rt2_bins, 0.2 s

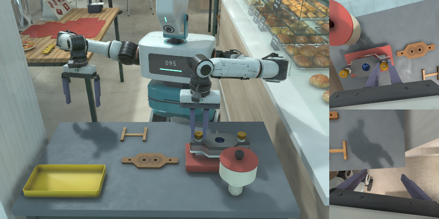R 343 -340 94, 14 1 -99, 8 -100 0, 128. L 478 201 123, 0 0 -100, 21 -98 0, 28. Base. Camera 1384 386 788, -81 -27 -52, -31 95 -3

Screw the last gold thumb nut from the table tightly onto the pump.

0 128 128 128 128 128 128 0 128 128 128 128 128 91 172 128 128 128
